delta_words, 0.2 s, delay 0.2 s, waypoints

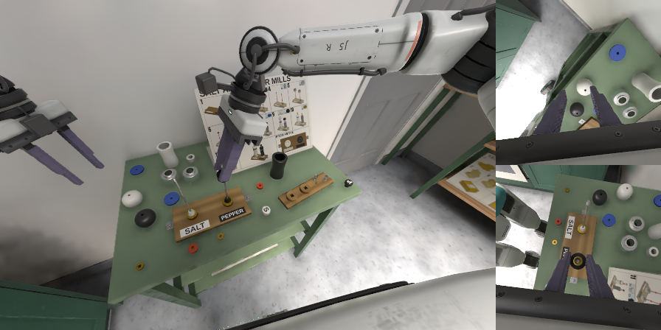R -64 308 273, -33 92 -19, -41 4 91, 30. L -423 327 287, 16 98 -6, 33 0 94, 48. Base. Camera 469, 0 72 69, 100 0 0

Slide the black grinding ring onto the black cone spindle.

R down 70 tipaway 1 tipright 1 close 6 L right 1 away 1 cw 1
